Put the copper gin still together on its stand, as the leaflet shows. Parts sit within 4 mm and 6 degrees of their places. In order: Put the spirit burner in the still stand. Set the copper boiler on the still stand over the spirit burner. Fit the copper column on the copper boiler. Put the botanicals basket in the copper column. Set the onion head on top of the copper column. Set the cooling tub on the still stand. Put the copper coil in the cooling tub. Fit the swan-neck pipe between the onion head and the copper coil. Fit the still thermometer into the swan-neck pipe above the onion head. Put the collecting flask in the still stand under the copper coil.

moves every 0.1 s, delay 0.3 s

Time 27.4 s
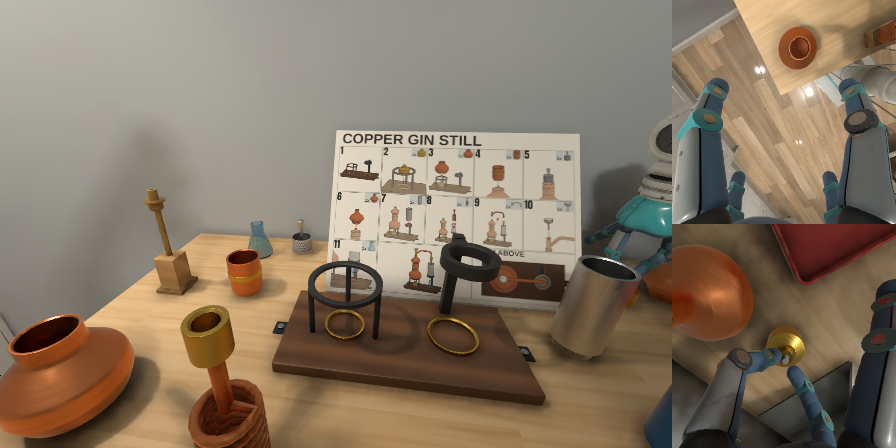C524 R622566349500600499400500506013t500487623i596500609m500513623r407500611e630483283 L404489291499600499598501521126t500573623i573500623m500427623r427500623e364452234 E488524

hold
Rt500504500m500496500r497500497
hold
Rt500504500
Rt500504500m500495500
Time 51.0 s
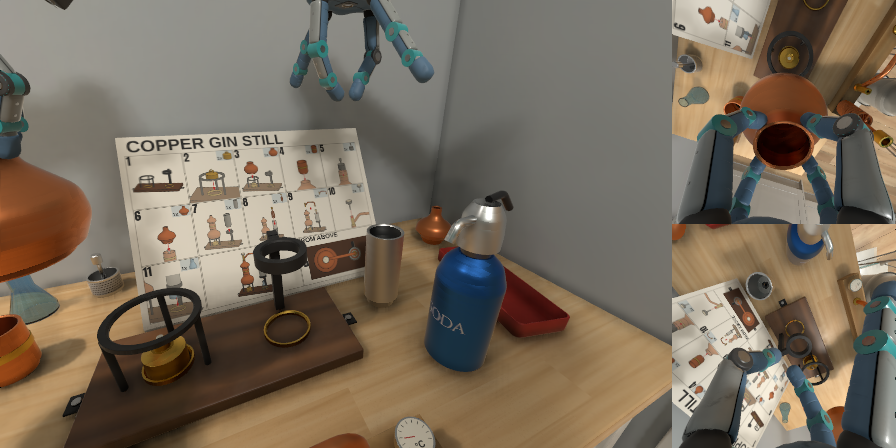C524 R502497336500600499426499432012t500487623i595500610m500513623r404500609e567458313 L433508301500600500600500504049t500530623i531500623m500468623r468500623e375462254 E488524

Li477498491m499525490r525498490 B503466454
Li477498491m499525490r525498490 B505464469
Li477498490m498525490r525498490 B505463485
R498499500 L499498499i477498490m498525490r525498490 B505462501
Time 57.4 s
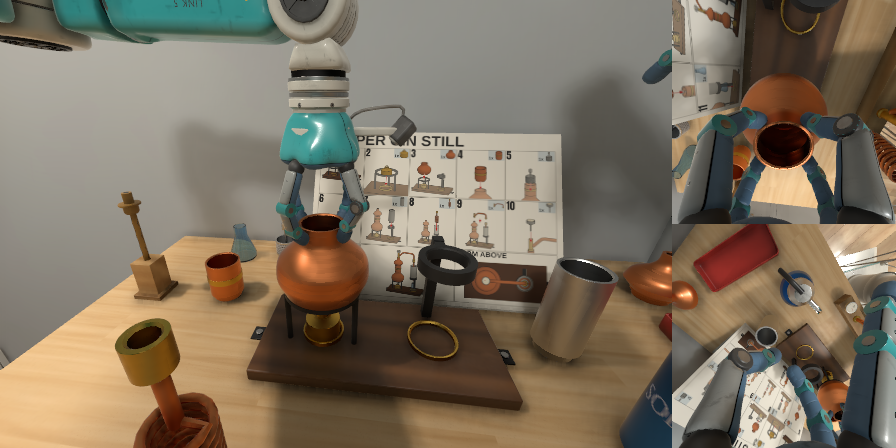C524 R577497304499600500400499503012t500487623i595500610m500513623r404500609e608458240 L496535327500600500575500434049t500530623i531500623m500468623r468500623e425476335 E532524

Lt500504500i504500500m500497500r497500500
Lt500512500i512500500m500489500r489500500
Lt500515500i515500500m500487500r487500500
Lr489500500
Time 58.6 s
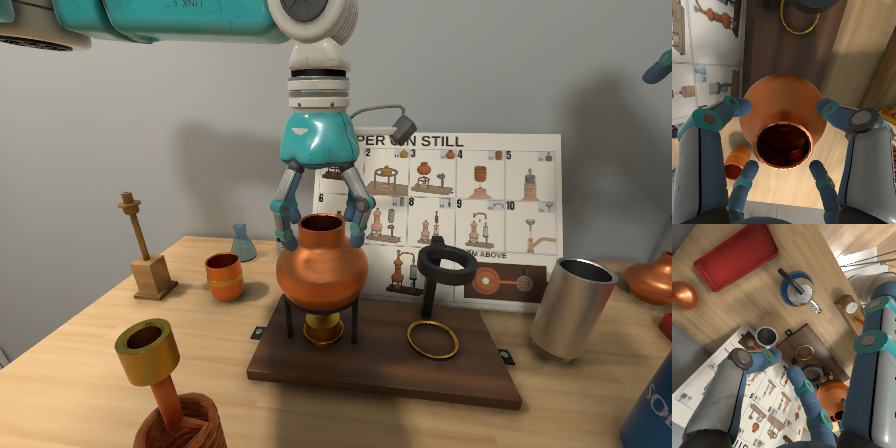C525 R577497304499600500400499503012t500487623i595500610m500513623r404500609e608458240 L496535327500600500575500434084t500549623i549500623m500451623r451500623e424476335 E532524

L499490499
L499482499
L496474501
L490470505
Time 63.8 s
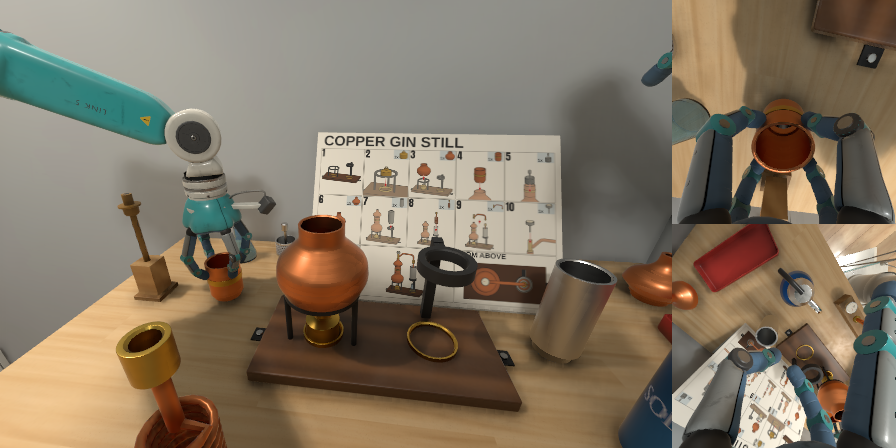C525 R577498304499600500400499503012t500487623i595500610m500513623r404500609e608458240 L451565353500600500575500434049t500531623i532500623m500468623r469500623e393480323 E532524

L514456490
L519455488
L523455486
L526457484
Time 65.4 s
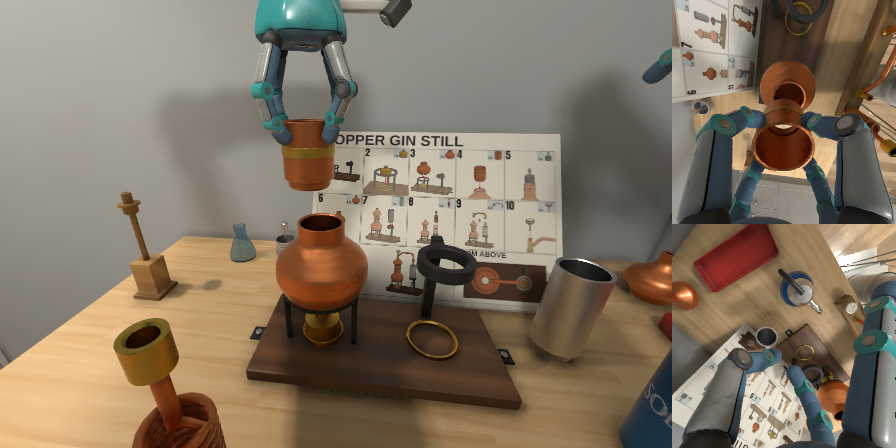C524 R577497304499600500400499503012t500487623i595500610m500513623r404500609e608458240 L493509328500600500575500434049t500531623i532500623m500468623r469500623e421462334 E532524

L500504499
hold
hold
hold
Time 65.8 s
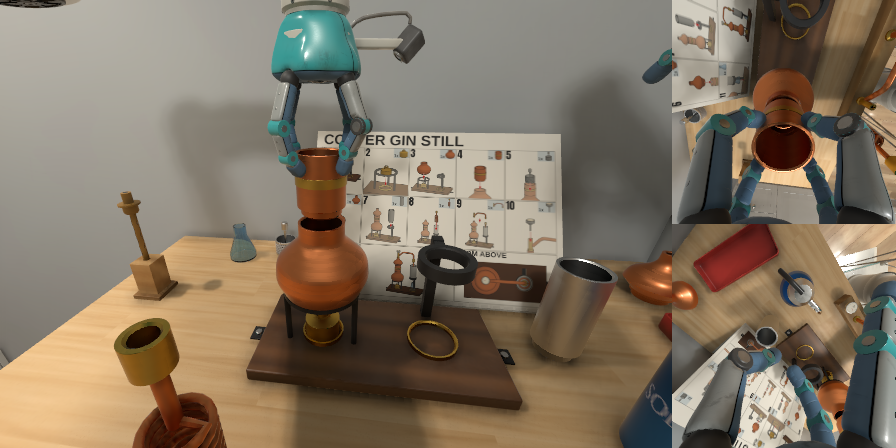C525 R577497304499600500400499503012t500487623i595500610m500513623r404500609e608458240 L496516327500600500575500434049t500531623i532500623m500468623r469500623e424466335 E532524

hold
hold
L499498500
hold
L499498499
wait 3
L499500499
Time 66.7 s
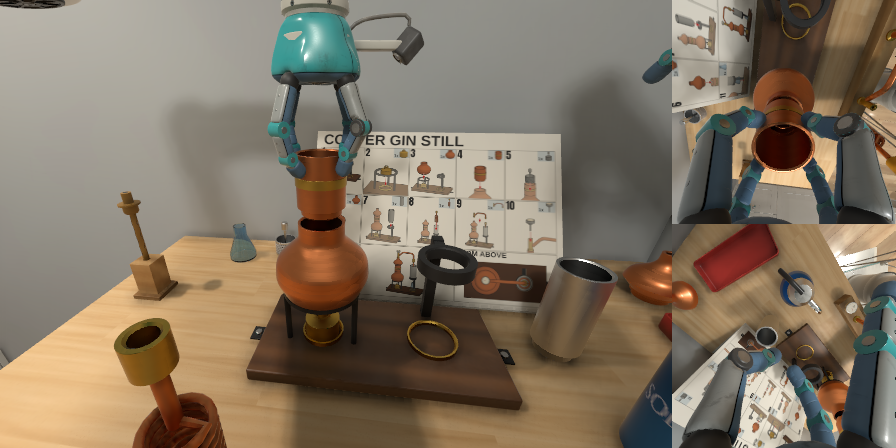C525 R577497304499600500400499503012t500487623i595500610m500513623r404500609e608458240 L496516327500600500575500434049t500531623i532500623m500468623r469500623e424467335 E532524

L499503498e498499500
L499504498501501500500
L499503499
L499504499
L500504499
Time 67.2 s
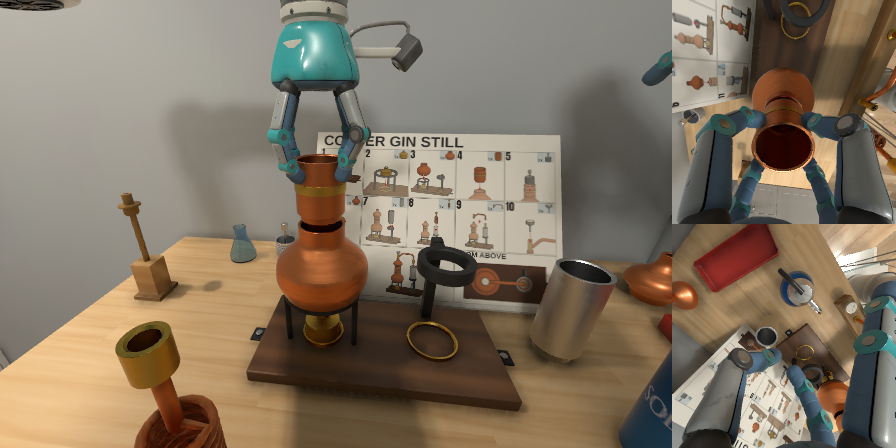C525 R577498304499600500400499503012t500487623i595500610m500513623r404500609e608459240 L495518327500600500575500434049t500531623i532500623m500468623r469500623e424467334 E532524

L500504499
L499504499
L499504499
L500503499
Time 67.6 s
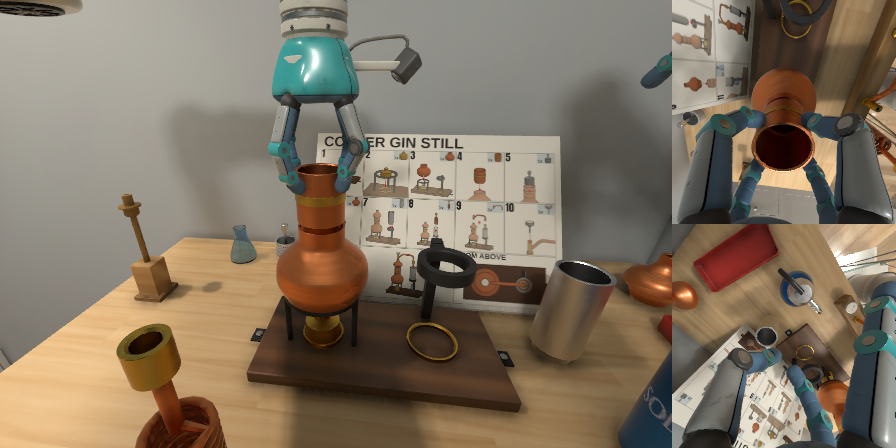C525 R577498304499600500400499503012t500487623i595500610m500513623r404500609e608459240 L495520327500600501574500433049t500531623i532500623m500468623r469500623e424468335 E532524

L500498499
L499498499i484500495m501516495
hold
hold
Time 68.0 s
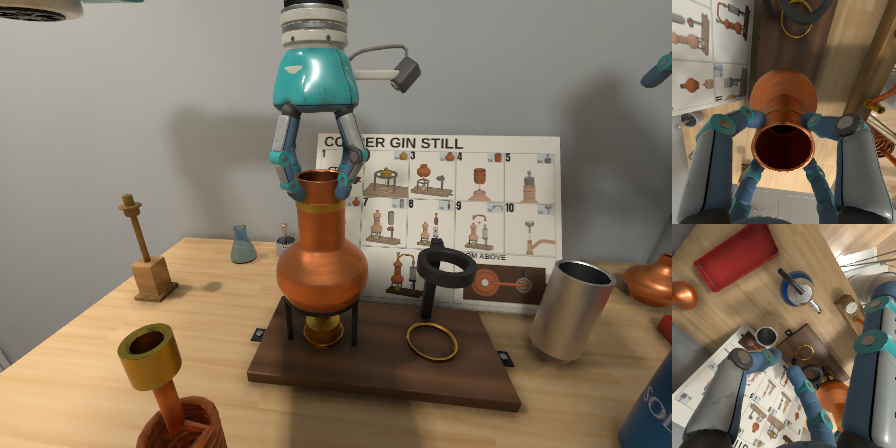C524 R577498304499600500400499503012t500487623i595500610m500513623r404500609e608459240 L495522327500600501574500433049t500531623i532500623m500469623r470500623e424469335 E532524

hold
Lm501516495
Lm501515496
Lt500495499i492500498m501507498r508500498
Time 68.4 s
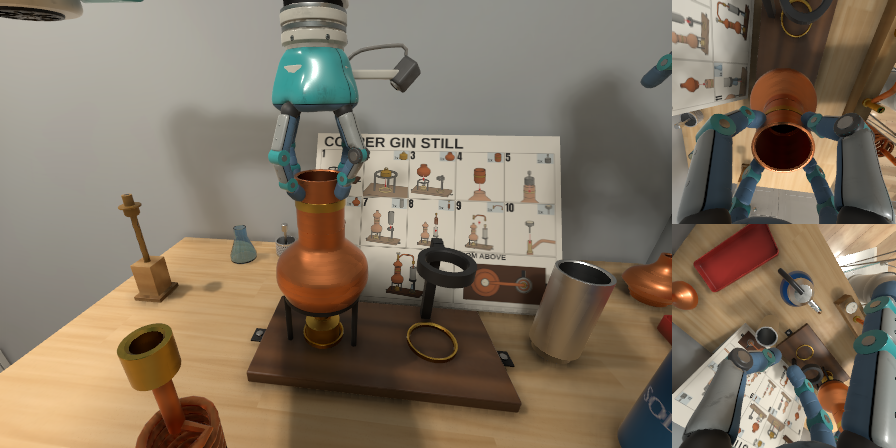C524 R577498304499600500400499503012t500487623i595500610m500513623r404500609e608459240 L495522327500600501574500433049t500531623i532500623m500469623r470500623e424469335 E532524

Lt500501500i500500501m500501500r500500501
Lt500502500i502500500m500499500r498500500
Lt500503500i503500500m500497500r497500500
Lt500503500i503500500m500496500r497500500
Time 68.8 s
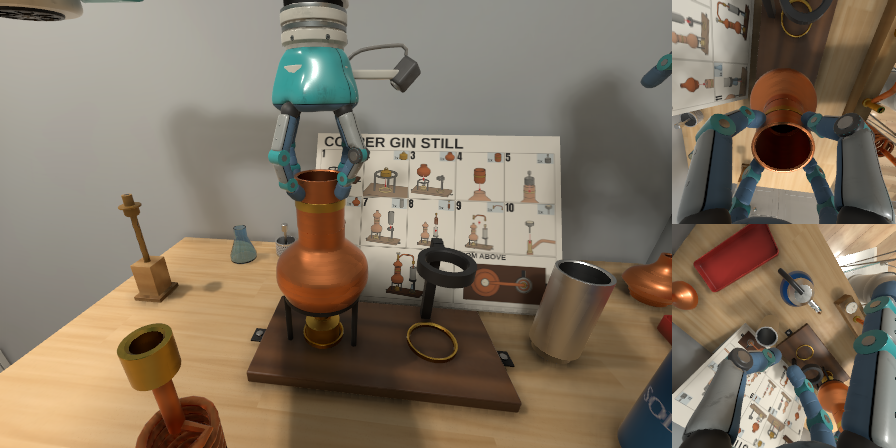C525 R577498304499600500400499503012t500487623i595500610m500513623r404500609e608459240 L495522327500600501574500433050t500531623i532500623m500468623r469500623e424469335 E532524

Lt500508500i508500500m500491500r491500500
Lt500509500i509500500m500491500r490500500
hold
Lt500504500m500496500
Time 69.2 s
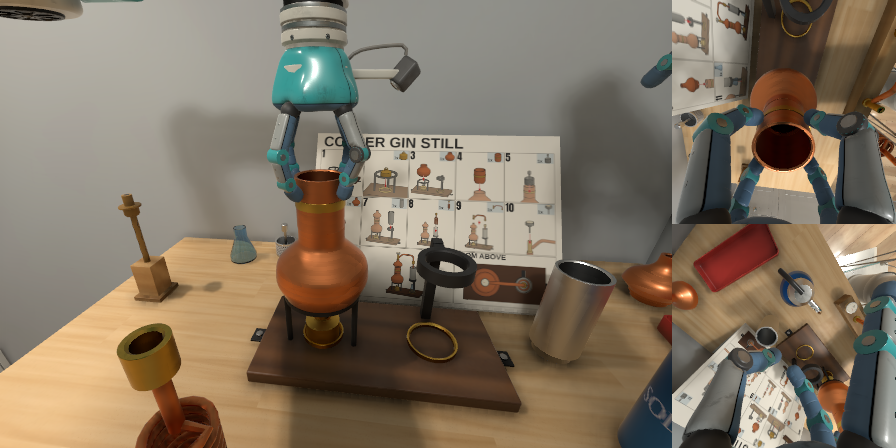C525 R577498304499600500400499503012t500487623i595500610m500513623r404500609e608459240 L495522327500600501574500433057t500535623i536500623m500464623r466500623e424469335 E532524

hold
hold
Lr499500500
hold
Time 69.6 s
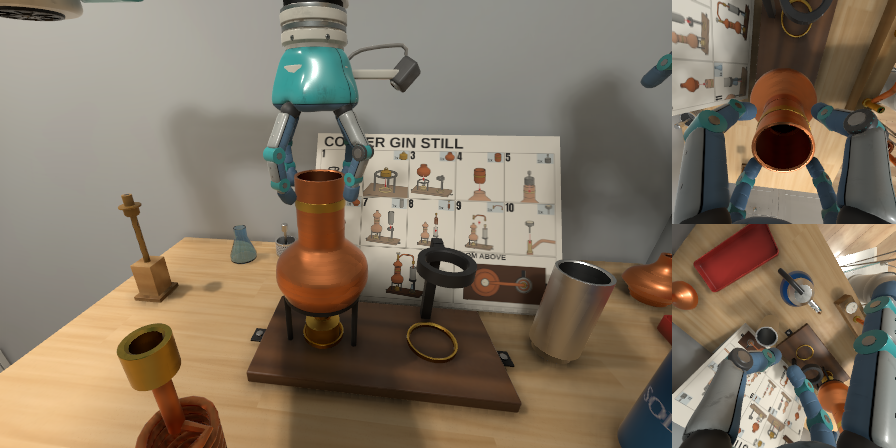C525 R577498304499600500400499503012t500487623i595500610m500513623r404500609e608459240 L495522327500600501574500433073t500543623i543500623m500457623r457500623e424469335 E532524

hold
L499490499t500495500i495500500m500505500r505500500
L499481499t500488500i488500500m500512500r512500500
L496472501t500498500i496500500m500504500r504500500
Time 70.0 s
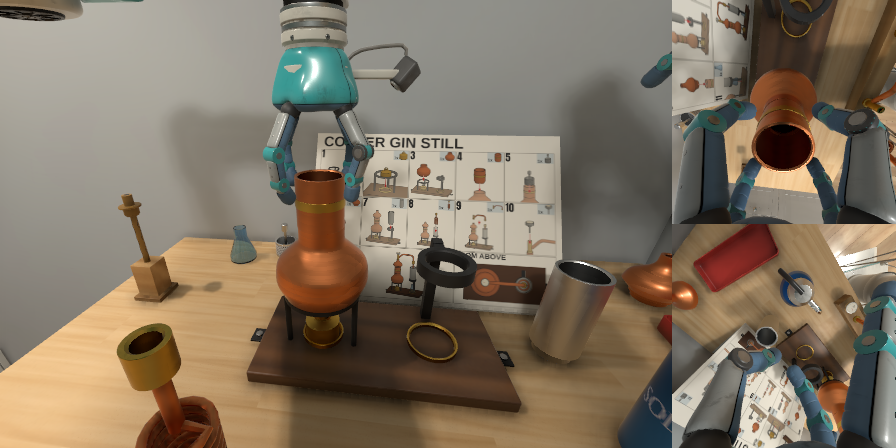C525 R577498304499600500400499503012t500487623i595500610m500513623r404500609e608459240 L495522327500600501574500433074t500544623i544500623m500456623r456500623e424469335 E532524

L490469504500501500500t500494499i490500498m500510498r510500498
L478478511500510500500t500495500i495500500m500505500r505500500
L465491517500520500500t500495499i494500499m500506499r506500499
L460504520500526500500t500498501i499500501m500501501r501500501
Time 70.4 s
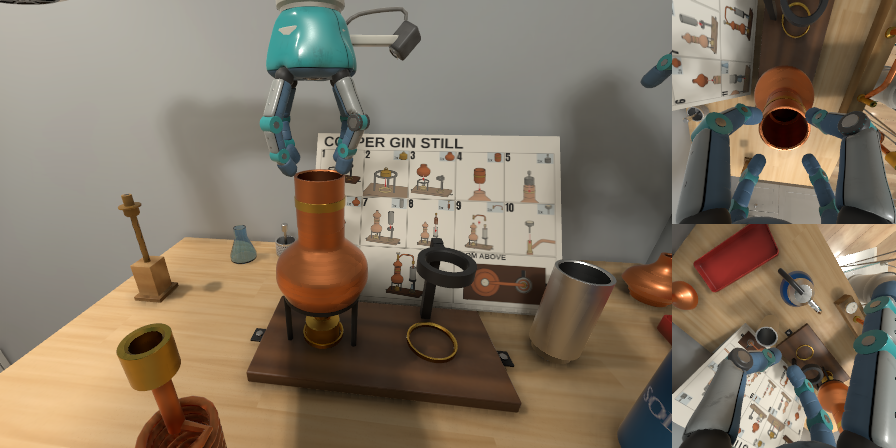C525 R577498304499600500400499503012t500487623i595500610m500513623r404500609e608459240 L494513327500600501574500433061t500538623i537500623m500463623r463500623e423466334 E532524

L461513520500529500500t500497499i496500499m500504499r505500499
L463518521501530501500t500493498i490500497m500510497r511500497
L465520523501530500500t500500501i501500500m500499500r499500500
L470521527500530500500t500502501
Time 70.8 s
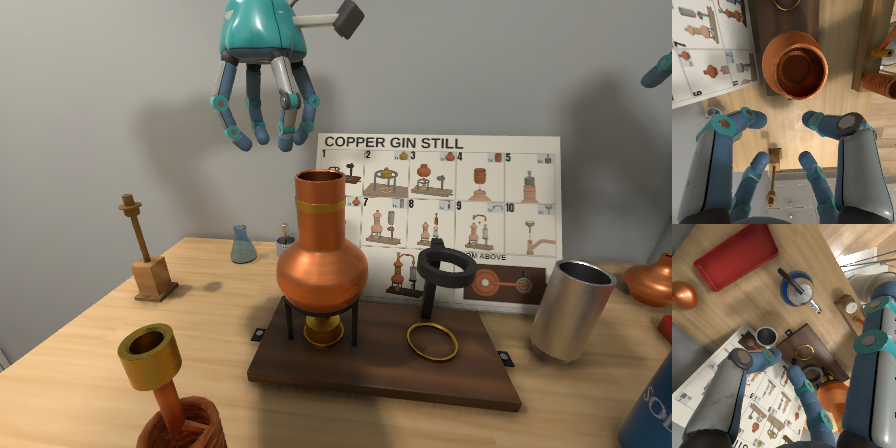C524 R577498304499600500400499503012t500487623i595500610m500513623r404500609e608459240 L480511335501600500551500414050t500532623i531500623m500469623r469500623e410463330 E532524

L476522531500530500500i506500502m500494502
L484524534501530500500e497507499
L490524537501529500500
L497523538501529501500
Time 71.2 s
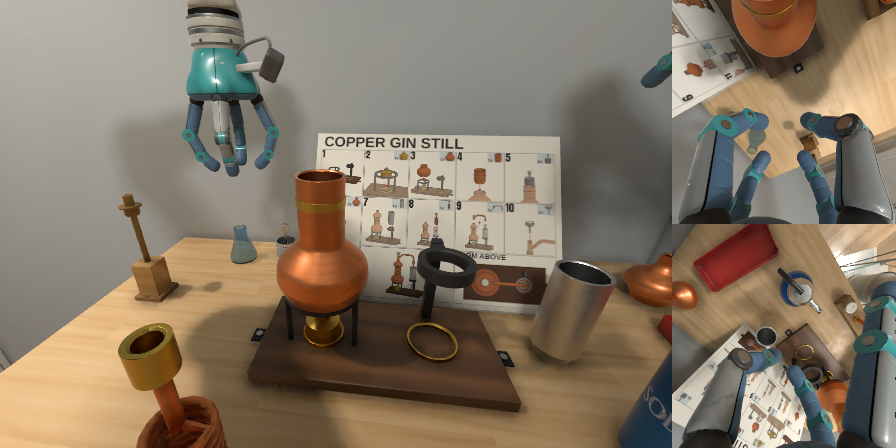C524 R577498304499600500400499503012t500487623i595500610m500513623r404500609e608459240 L466521346500600500508500400047t500531623i530500622m500470622r470500623e397465325 E532524

L503523539501527501500
L509522541501517500500
L513523543
L515523542
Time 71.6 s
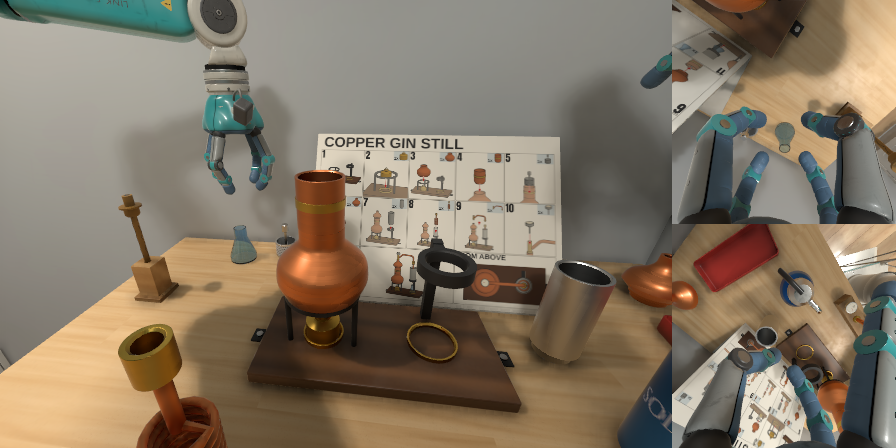C524 R577498304499600500400499503012t500487623i595500610m500513623r404500609e608459240 L462532362500600500465500406050t500531623i532500623m500468623r469500623e399470326 E532524

L515523539
L512523531
L509522521
L504519512
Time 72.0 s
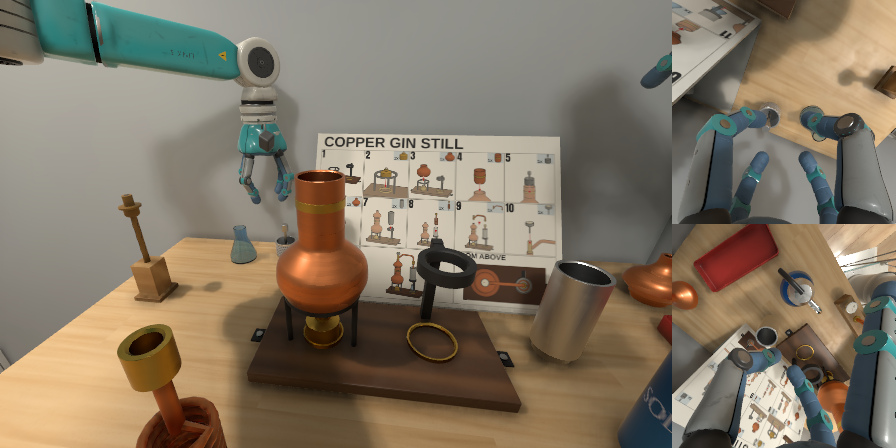C525 R577498304499600500400499503012t500487623i595500610m500513623r404500609e608459240 L468543381500600500456499410050t500531623i532500623m500468623r469500623e413479332 E532524

L502514505
L500507500
L500501499
hold
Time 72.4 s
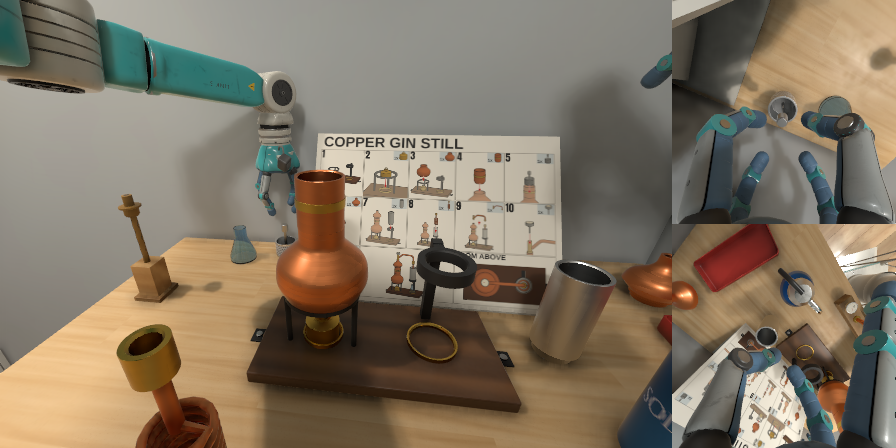C525 R577498304499600500400499503012t500487623i595500610m500513623r404500609e608459240 L471553389500600500456500410050t500531623i532500623m500468623r469500623e426486334 E532524

hold
hold
hold
L500498499
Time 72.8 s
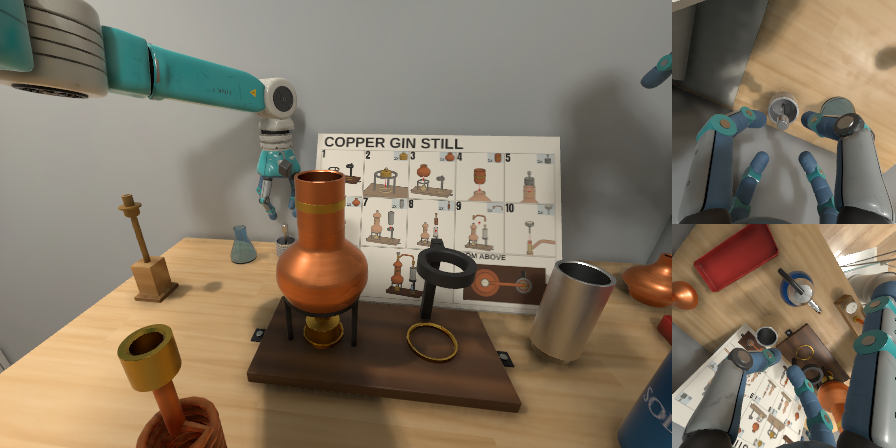C525 R577498304499600500400499503012t500487623i595500610m500513623r404500609e608459240 L471554390500600500456500410050t500531623i532500623m500468623r469500623e427487334 E532524

hold
hold
L500505500t500492500i492500500m500508500r508500500
L500512501t500496500i497500500m500503500r502500500
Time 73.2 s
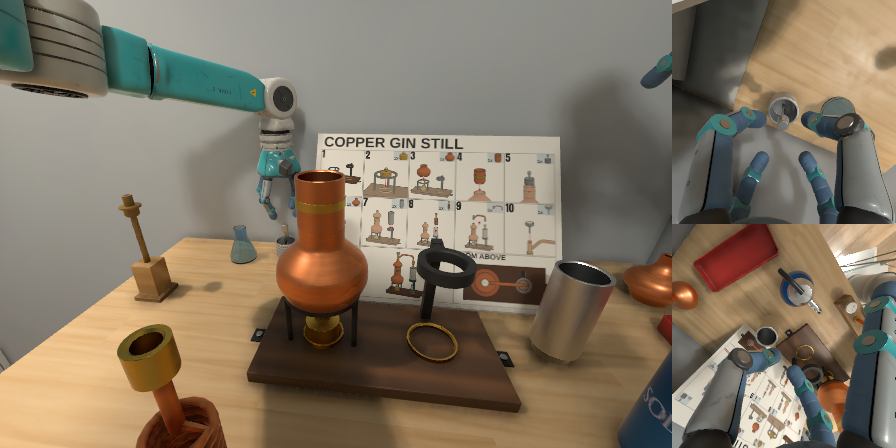C525 R577498304499600500400499503012t500487623i595500610m500513623r404500609e608459240 L471554390500600500456500410050t500531623i532500623m500468623r469500623e427487334 E532524

L500516500t500495499i492500498m500508498r508500498
L499516500t500495500i495500500m500505500r505500500
L499513500t500496500
L499509499t500496501i497500501m500503501r503500501
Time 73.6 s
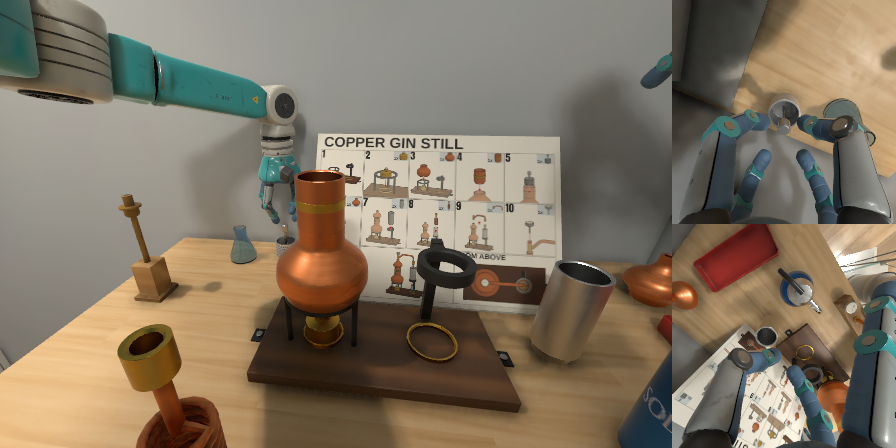C525 R577498304499600500400499503012t500487623i595500610m500513623r404500609e608459240 L471558390500600500456500410041t500526623i528500623m500472623r473500623e428488334 E532524

L500504499t500499500i499500500m500501500r501500500
Lt500495498i492500497m500508497r508500497
Lt500499500i498500500m500502500r502500500
Lt500496499i495500499m500505499r505500499
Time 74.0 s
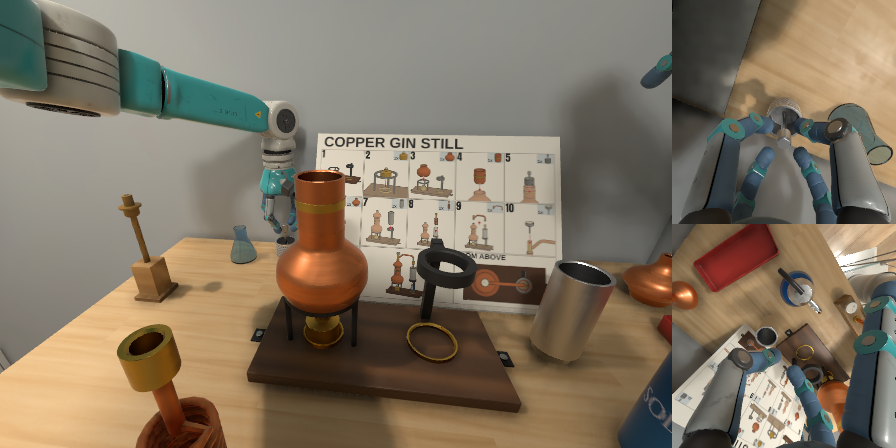C525 R577498304499600500400499503012t500487623i595500610m500513623r404500609e608459240 L471563390500600500456500410031t500522623i523500623m500477623r478500623e430491334 E532524

Lt500499501i500500501m500500501r500500501
Lt500497501i497500501m500503501r503500501
Lt500497501i497500501
Lt500495500i496500500m500504500r504500500
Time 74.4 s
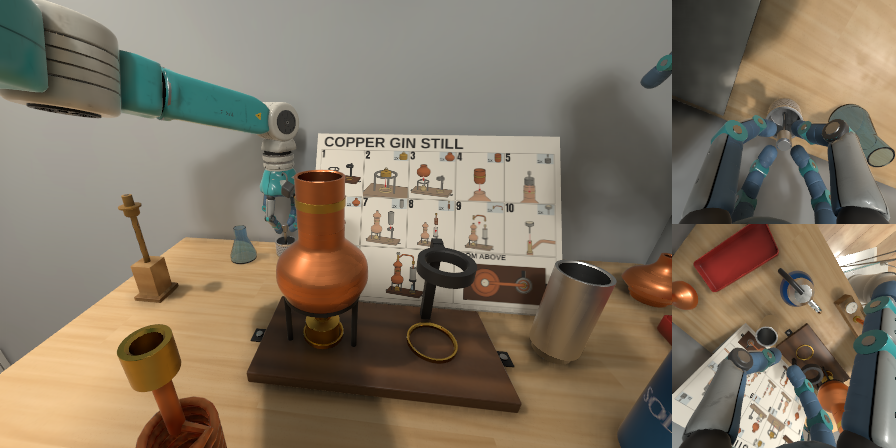C525 R577498304499600500400499503012t500487623i595500610m500513623r404500609e608459240 L471564390500600500456500410023t500518622i518500622m500482622r482500622e430492334 E532524

Lt500495500i495500500m500505500r505500500
Lt500495500i495500500m500505500r505500500
Lt500495500i495500500m500505500r505500500
Lt500500499i494500500m500501500r501500500
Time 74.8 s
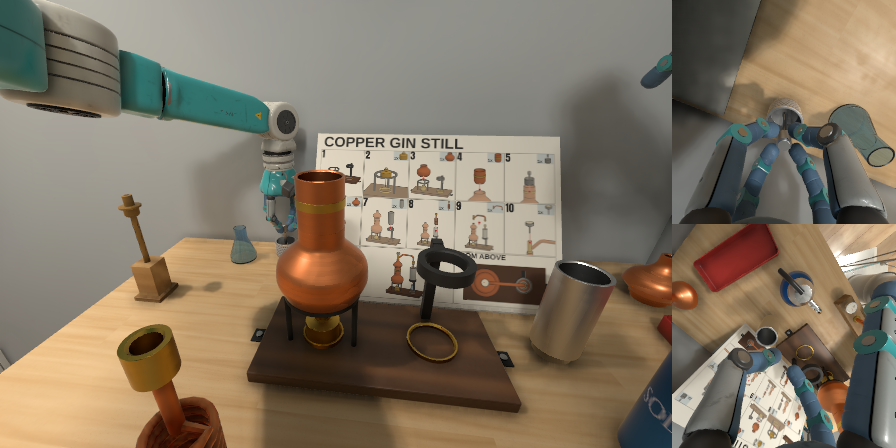C525 R577498304499600500400499503012t500487623i595500610m500513623r404500609e608459240 L471564390500600500456500410016t500514623i515500623m500484623r485500623e430492334 E532524

Lt500496498i494500497m500507497r506500497
Lt500491495i488500493m500513493r512500493
L499498499r513500493
L499490499
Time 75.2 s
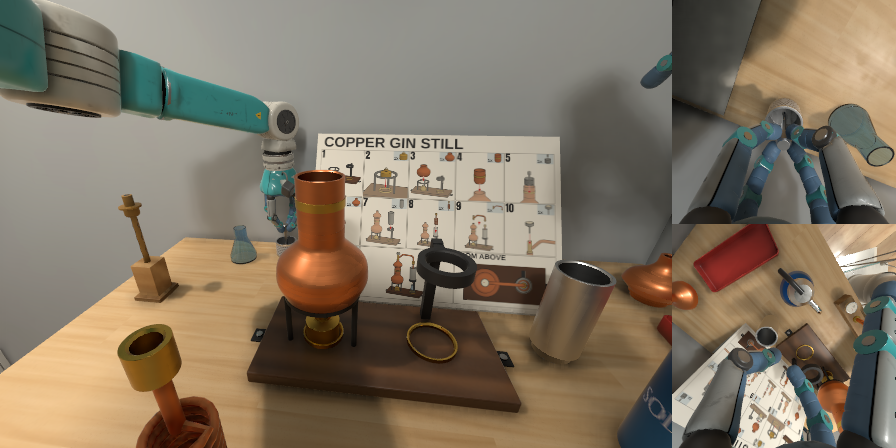C524 R577498304499600500400499503012t500487623i595500610m500513623r404500609e608459240 L471563390500600500456500410012t500512624i512500624m500486624r487500624e430492334 E532524

L499481498
L500472493
L499465487
L498460480
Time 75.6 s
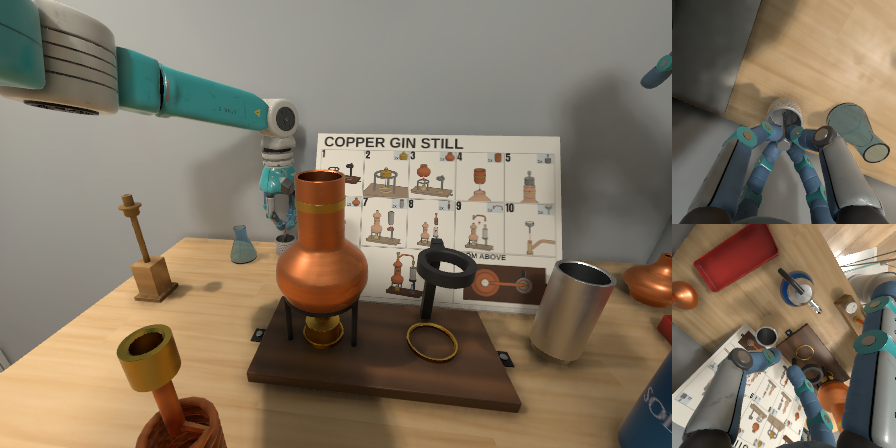C525 R577498304499600500400499503012t500487623i595500610m500513623r404500609e608459240 L471561390500600500456500410010t500511623i511500623m500487623r488500623e429491334 E532524

L498458473
L498458468
L498459465499499500500t500490495i487500492m500514492r514500492
L498461463499491500500t500489494i485500491m500516491r515500491
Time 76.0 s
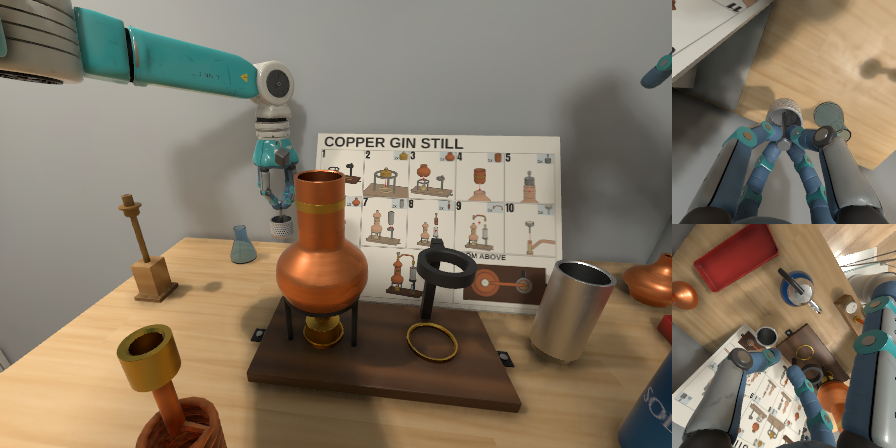C525 R577498304499600500400499503012t500487623i595500610m500513623r404500609e608459240 L471546383500600501456500410010t500511623i511500623m500487623r488500623e421483334 E532524

L499462463499482500500r516500491
L501463462499476500500i485500491
L504463463499472500500
L507462464499471500500
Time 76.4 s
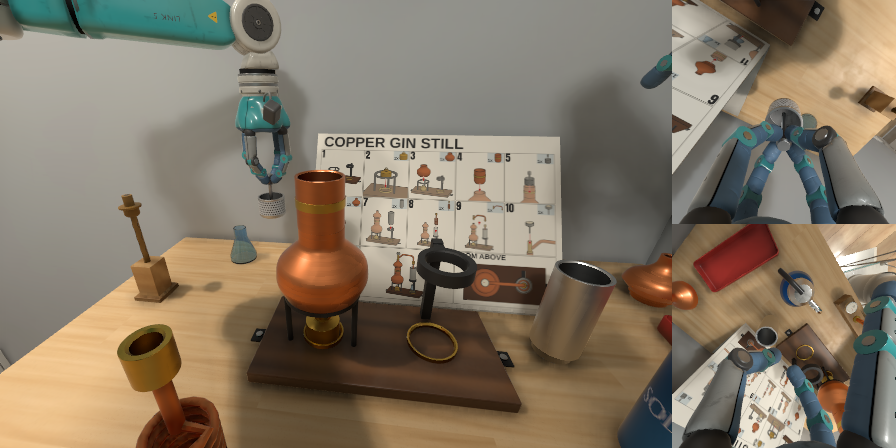C525 R577498304499600500400499503012t500487623i595500610m500513623r404500609e608459240 L470529368500600501465500406009t500511623i511500623m500488623r488500623e410474331 E532524

L511461465499471500500
L517462468499471500500
L522463470499471500500e516482504
L525464470499471500500
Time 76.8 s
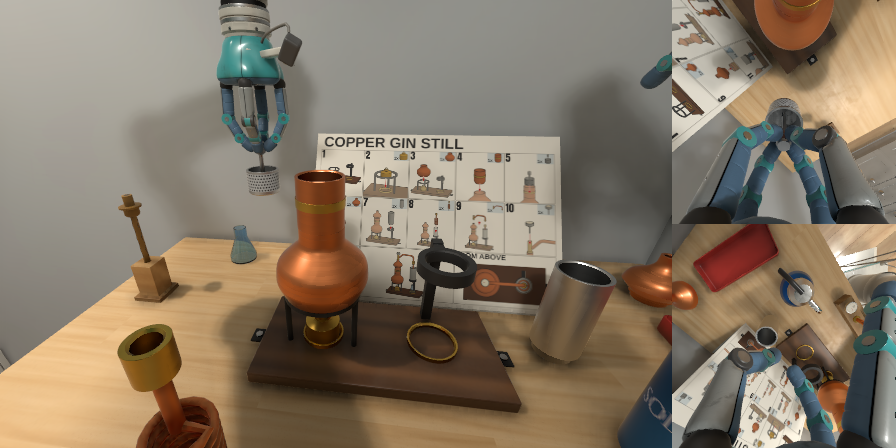C525 R577498304499600500400499503012t500487623i595500610m500513623r404500609e608459240 L473513353500600500505500400009t500511623i511500623m500488623r488500623e405466329 E532524

L527466470500471500500
L529472469500471500500
L529481469500473500500
L523499476499481500500
